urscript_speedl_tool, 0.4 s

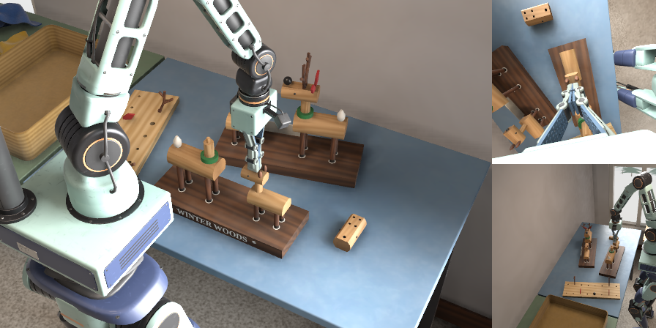R -1 1013 1098, -1 100 0, -50 0 -87, 0. Base. Camera 1208, -1 68 73, 100 2 0

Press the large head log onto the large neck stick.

speedl(in_tool([0.043, -0.014, -0.089, 0.00, 0.00, -0.41]), a=5)
rq_move(255)
set_base([0.000, 0.000, 0.000])
